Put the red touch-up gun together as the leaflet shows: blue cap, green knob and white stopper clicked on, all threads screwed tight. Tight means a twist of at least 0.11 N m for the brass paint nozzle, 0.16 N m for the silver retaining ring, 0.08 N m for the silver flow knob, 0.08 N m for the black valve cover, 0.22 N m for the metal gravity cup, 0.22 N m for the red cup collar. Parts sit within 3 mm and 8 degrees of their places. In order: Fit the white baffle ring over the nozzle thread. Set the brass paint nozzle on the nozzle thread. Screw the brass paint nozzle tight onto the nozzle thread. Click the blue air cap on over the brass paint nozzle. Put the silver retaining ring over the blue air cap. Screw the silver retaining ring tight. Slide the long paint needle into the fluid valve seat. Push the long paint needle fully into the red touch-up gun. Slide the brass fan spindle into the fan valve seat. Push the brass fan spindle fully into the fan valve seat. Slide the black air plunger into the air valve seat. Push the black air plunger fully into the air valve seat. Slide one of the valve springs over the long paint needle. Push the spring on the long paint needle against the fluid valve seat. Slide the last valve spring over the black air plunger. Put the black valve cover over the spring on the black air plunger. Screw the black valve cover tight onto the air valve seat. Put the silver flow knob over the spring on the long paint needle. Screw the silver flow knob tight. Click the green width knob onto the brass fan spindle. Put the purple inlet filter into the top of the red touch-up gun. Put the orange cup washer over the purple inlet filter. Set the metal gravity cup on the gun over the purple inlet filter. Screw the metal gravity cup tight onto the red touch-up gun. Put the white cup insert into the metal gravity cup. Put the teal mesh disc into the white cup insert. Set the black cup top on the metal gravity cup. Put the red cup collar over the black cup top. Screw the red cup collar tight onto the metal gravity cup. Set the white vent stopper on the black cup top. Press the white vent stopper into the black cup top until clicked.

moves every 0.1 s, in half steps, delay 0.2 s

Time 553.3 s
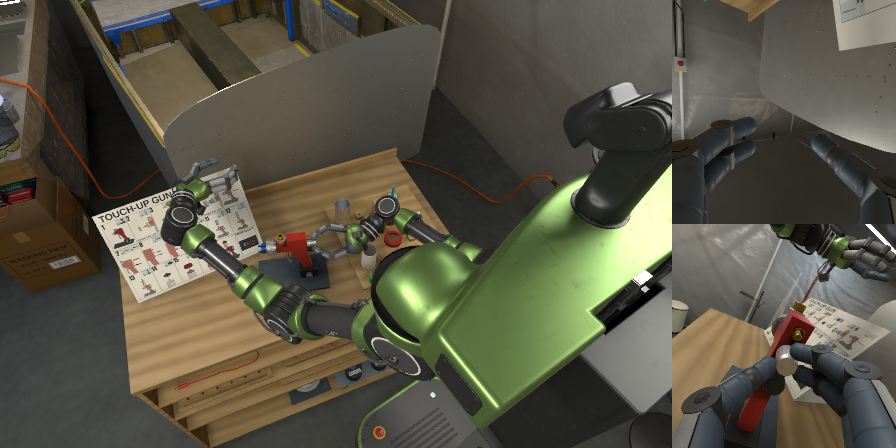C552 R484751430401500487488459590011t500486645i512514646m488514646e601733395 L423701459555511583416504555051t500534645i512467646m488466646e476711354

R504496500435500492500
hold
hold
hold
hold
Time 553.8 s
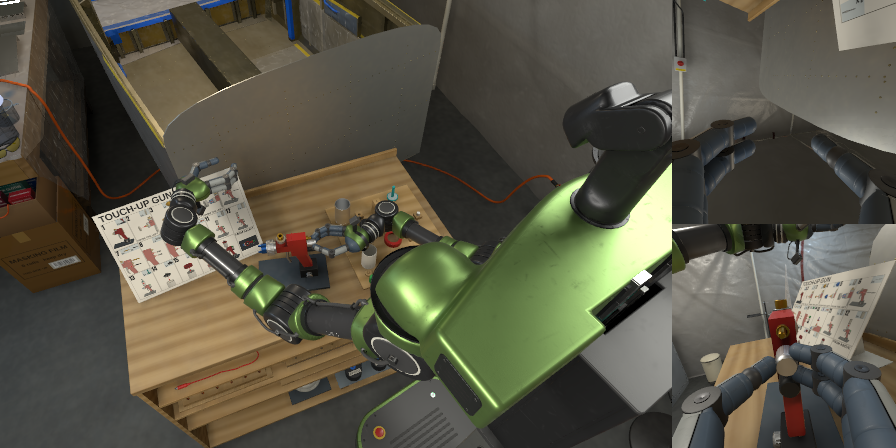C552 R484751430401500487487504599010t500486644i512513646m488514646e599732397 L423701459555511583416504555051t500534645i512467646m488466646e476711354

Rt500506498i500495499m500495499
R504498500510500502500t500501500i500499500m500499500
R504498500543500507500t500498500i500501500m500501500
R504500500579500511500t500497500i500503500m500503500
R504500498608500515500
R504500498614500515500
R502498499584500511500
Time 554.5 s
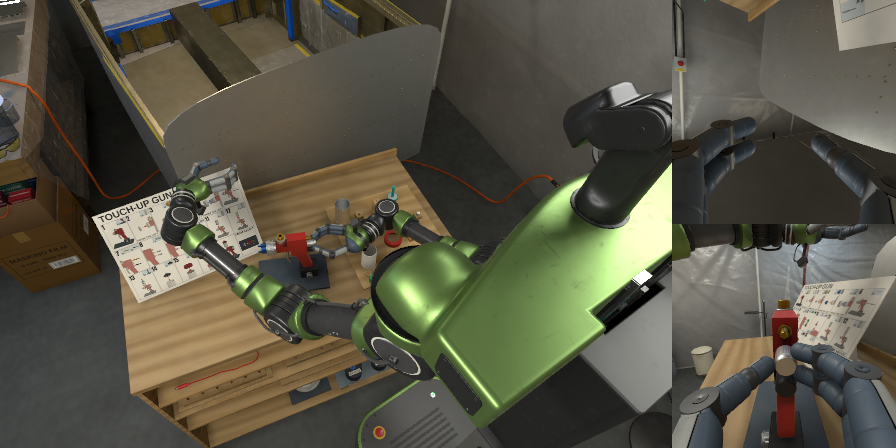C552 R484751430401500487488477597016t500482645i512515646m488516646e601733395 L423701459555511583417504555051t500534645i512467646m488466646e476711354

R502498499546500506500t500499500i500502500m500502500
Rt500498500i500502500
Ri500502500
hold
hold
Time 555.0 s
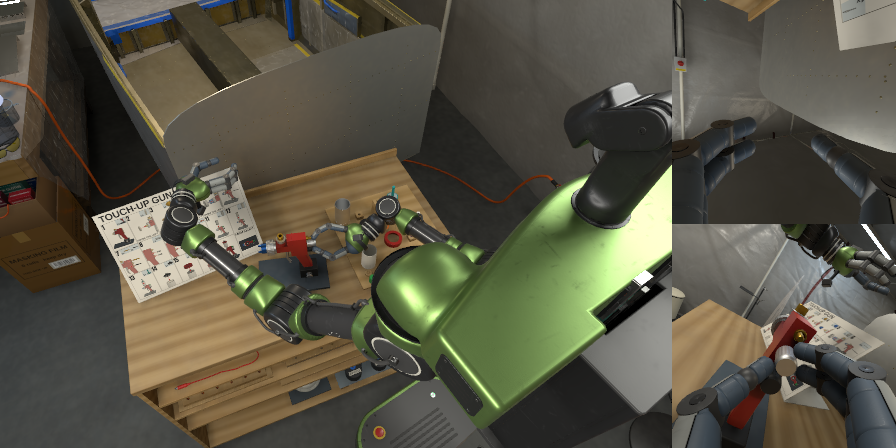C552 R484751430401499487490436576020t500481645i512518646m488518646e603733393 L423701459555511583416504555051t500534645i512467646m488466646e476711354

Rt500501500i500498500m500498500
R504498498497500499500t500504500i500496500m500495500
hold
R504498500490500498500i500496500m500496500
R504498498459500496500t500501500i500499500m500499500
